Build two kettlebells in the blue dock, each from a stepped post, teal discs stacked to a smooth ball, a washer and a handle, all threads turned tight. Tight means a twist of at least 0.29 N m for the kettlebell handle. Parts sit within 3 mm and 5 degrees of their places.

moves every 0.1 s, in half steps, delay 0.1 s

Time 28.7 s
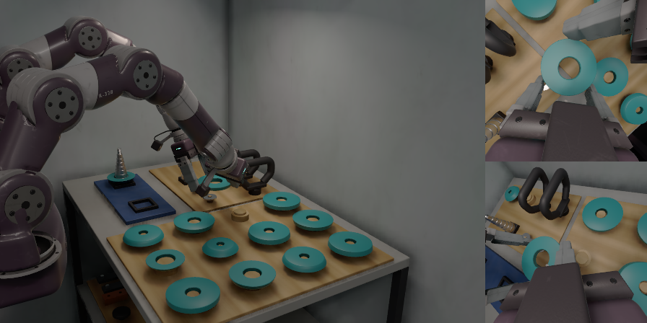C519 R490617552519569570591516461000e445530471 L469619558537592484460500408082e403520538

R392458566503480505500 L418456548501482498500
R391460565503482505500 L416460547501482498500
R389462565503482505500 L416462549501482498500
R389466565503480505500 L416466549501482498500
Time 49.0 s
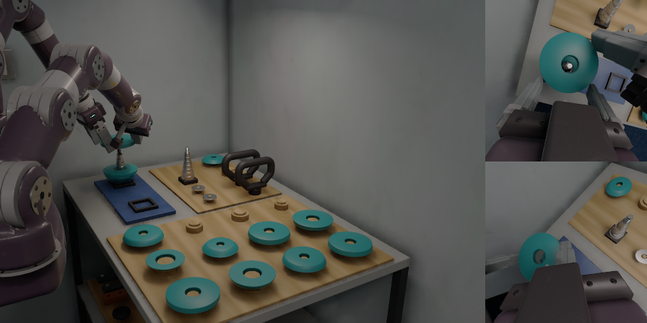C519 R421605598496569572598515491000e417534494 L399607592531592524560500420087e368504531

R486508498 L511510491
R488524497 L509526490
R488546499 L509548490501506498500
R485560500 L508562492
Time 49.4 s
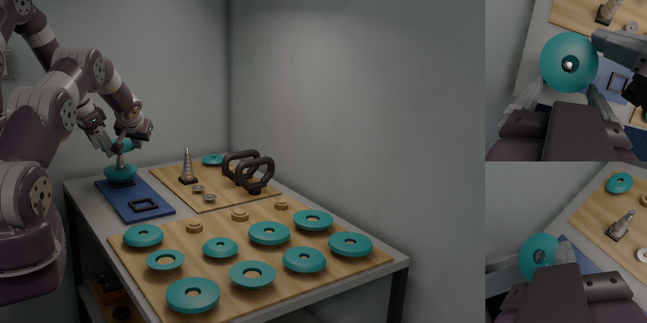C519 R422609598496569572598516491000e417536495 L399611592532592524560500420087e368505533

R485562500 L508562494
R485550500 L506550493
R486534498 L507534491
R486520498 L508520492
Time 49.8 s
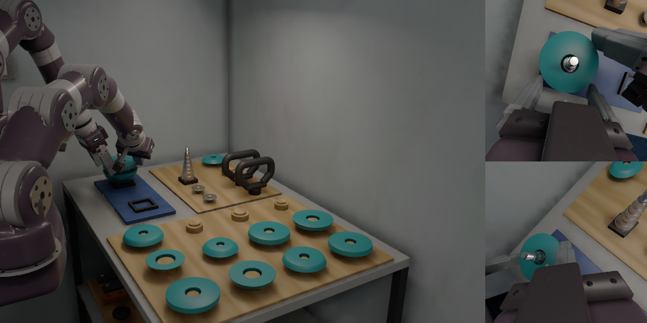C519 R422622598496569572598516491000e417545497 L399625591531592524560500420087e370514539

R486508498 L508506494
hold
hold
R492496500 L500496492501506498510
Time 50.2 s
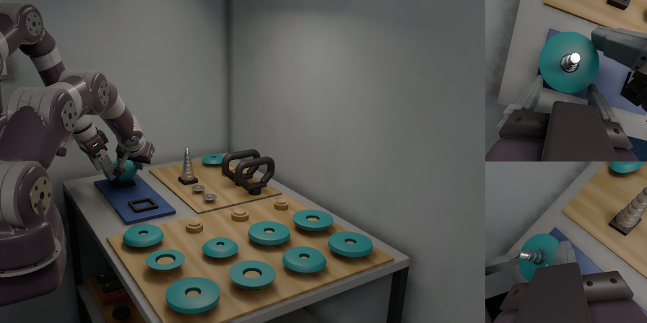C519 R422625598496569572598516491000e417548497 L399627591531592524560501420086e370517539

R501496498 L491496489501506496505
R507496496 L483494487
R513492497 L480492488
R509480496 L488476492
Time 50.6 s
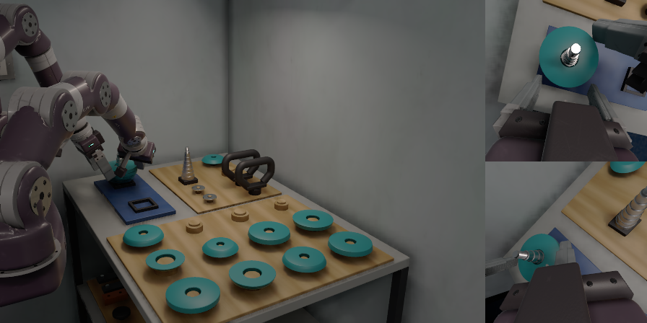C519 R423624598494569572598517492000e418548497 L397627589533591524558500419091e368517538

R508468494 L499454496500502500500
R519462483 L516430486500506500500
R536466468500502500500 L536416475500510500500
R555474451499506502500e510484486 L558424462500516500500e510448465
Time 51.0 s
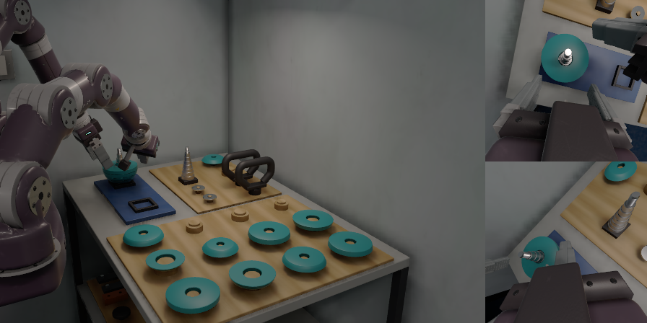C519 R426618596494569572598517491000e420544495 L398615588534591523556500417091e367510533

R572484437498506501500 L574442452498520499500
R581492431496506501500 L581460446498522499500
R584500428495508503500 L584476444500524500496
R584502428495508503500e537480463 L586486443500526500500e510498493
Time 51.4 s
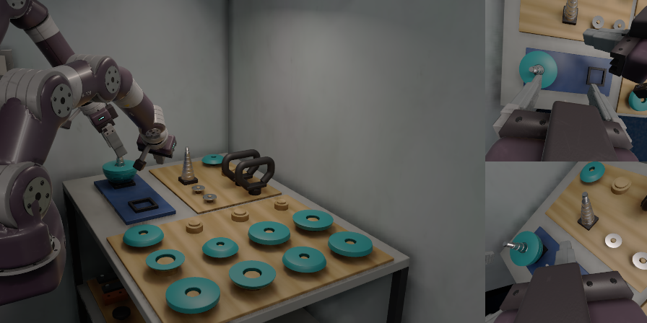C519 R444616581497570571597519486000e428538484 L416604576536591517541501409087e371501525

R582504427496506501500e539482465 L586490443499524498500
R582506427496506501500e537488463 L584496443499524498500
R584508428496508501500e537492465 L584502443499524498500
R584508428496508501500e538494467 L585506441499524498500
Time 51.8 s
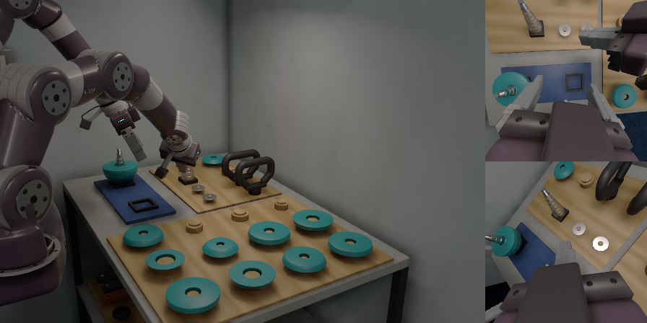C519 R462617566500572569596519480000e436535476 L434604564539592510525501403087e377502524

R584508428496508501500e540494470 L585508441499524498496e524508503
R584508428496508501500 L584512443501524498500
R584510428496508501500 L584516443500524500500
R585510426496506501500e523504484 L585518441499524498500e563516505
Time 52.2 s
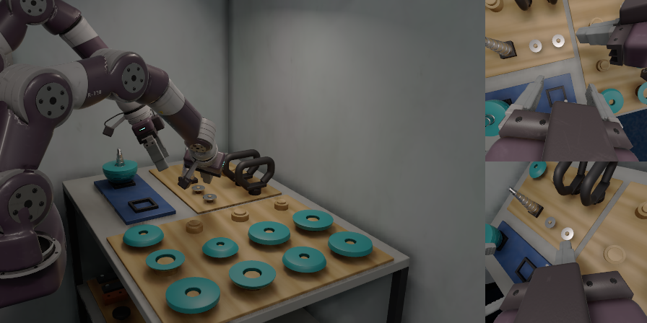C519 R480619551502574567595520475000e444534469 L452607553540592504507501400083e388506524

R585510426496506501500e545504471 L583520440499524498500e536510504
R584510428496508501500 L584522443499524498500
R582512429495508503500 L584526443499524498500
R584508430496508501500 L584526443499524498500
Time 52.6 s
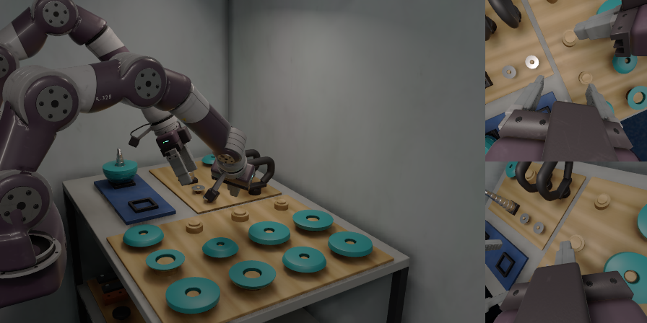C519 R498621536504576565593521470000e454536462 L471613541540592496490500401083e401512524

R582510427496508501500 L583528442501524498500
R582508429496508501500 L583532442501524498500
R582510429496508501500 L582534444499524498500
R581510431496508501500 L580536443499524498500
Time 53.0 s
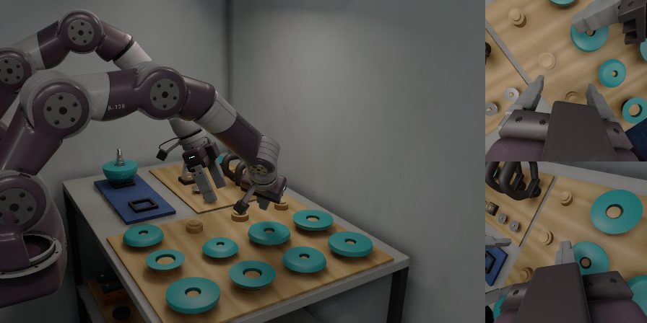C519 R517624520507578563591521464000e463539456 L488620529538592489472500404083e415522521

R576508434496508501500 L578534445499522498500
R561506444 L564530456499518498500
R542504460498504499500 L545520467499514498500
R520500481 L522510481
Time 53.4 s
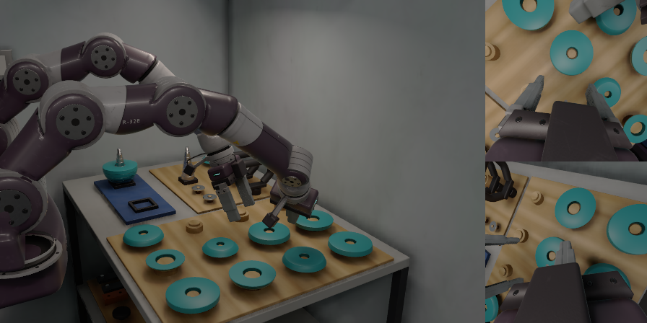C519 R530626509508579561589521460000e470543451 L501626520536592484460500408083e424531519

R505496495
hold
L498498499
hold
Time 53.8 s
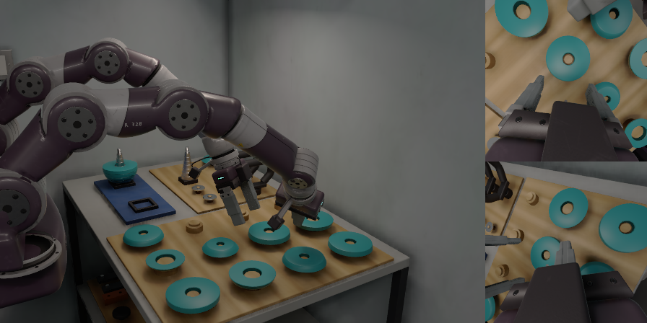C519 R532625508509579561589521459000e471545450 L503627519537591483459500409083e426534518

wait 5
L498498501
hold
hold
hold
R495512503 L502512499
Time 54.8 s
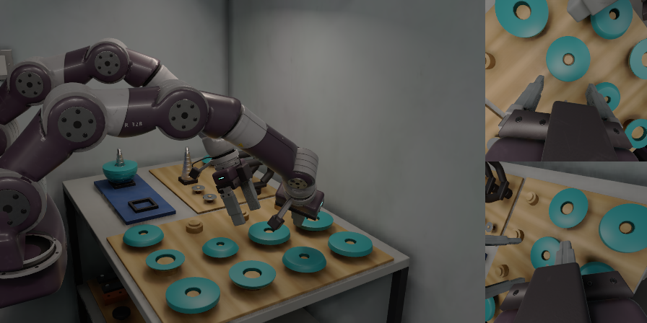C519 R532625508509579561589521459000e471545450 L503627519537591483459500409083e426534518

R492526506 L507526498
R493536504 L509536498
R493538502 L504538499
R496532501 L500532500
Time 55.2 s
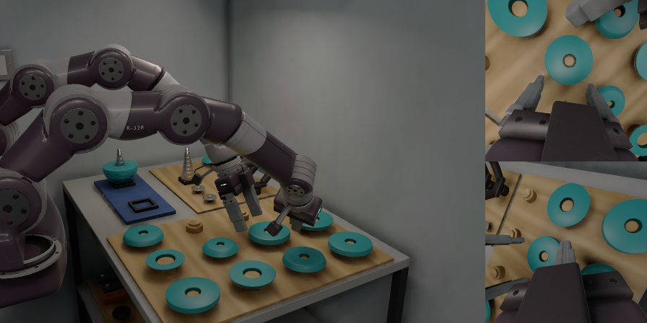C519 R531632509509579560589521459000e472549451 L505633518536592483459500409083e429540519

R496524501 L500524500
R491514502 L505514497
R488504505 L510502493
R486498504 L512498493
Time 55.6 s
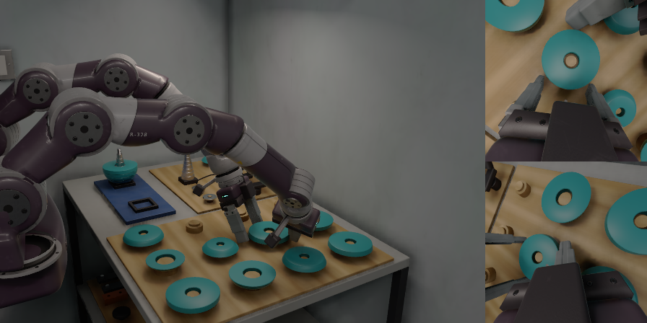C519 R530637509509579561589521459000e472551452 L506638518537591483459500409083e430543519

R486494504 L512494495501500498500
R484482506 L509478496
R478466513 L499460502
R455452533501494502500 L476444520499498496500
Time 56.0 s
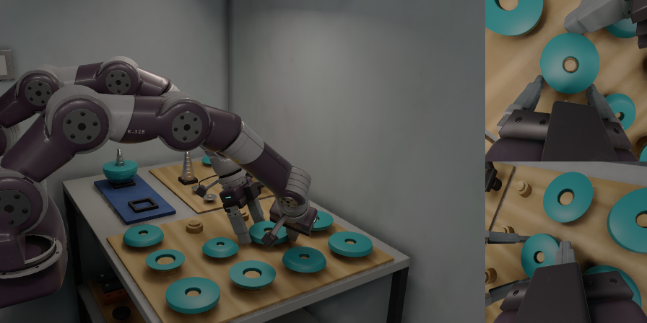C519 R529635509511579560589520458000e471549452 L507638517536592483459500409086e431543518

R429448553501490502500 L450440538499494496500
R413452567501490504500 L432442552499492496500
R407458574501488504500 L426448556499494498500
R407462574501488504500 L426454558499494498500
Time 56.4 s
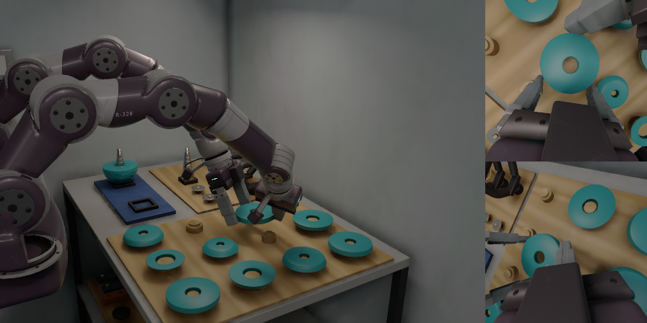C519 R516624520508579560591519463000e461538457 L494627527537592486464500407086e419528523

R407464574501488504500 L426460558501492498500
R402466575503488505500 L424462558501492498500
R403466573503488505500 L422462557501492498500
R403468573503488505500 L419464559501492498500
